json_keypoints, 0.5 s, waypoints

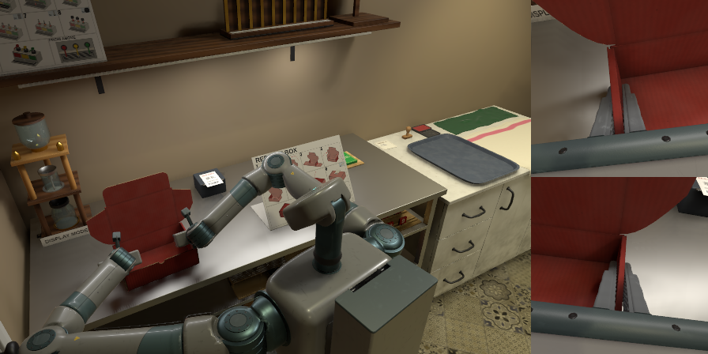R 707 83 905, 80 -11 -60, -14 -99 -1, 10. L 741 329 880, 74 -11 -66, -15 -99 0, 10. Base. Camera -421 519 1871, 69 -50 -52, -60 -80 -3
{"right": {"points": [611.4, 95.3, 976.6, 709.1, 97.5, 905.3, 704.8, 67.7, 905.0]}, "left": {"points": [652.3, 342.4, 959.3, 739.2, 314.4, 879.9, 743.6, 344.4, 880.0]}, "base": [0.0, 0.0, 0.000]}

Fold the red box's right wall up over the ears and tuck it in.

{"right": {"points": [615.8, 90.5, 938.0, 713.7, 89.6, 867.3, 709.3, 61.3, 867.3]}, "left": {"points": [652.3, 343.5, 947.7, 740.6, 314.2, 870.5, 745.2, 342.4, 870.4]}, "base": [0.1, -0.1, -0.001]}
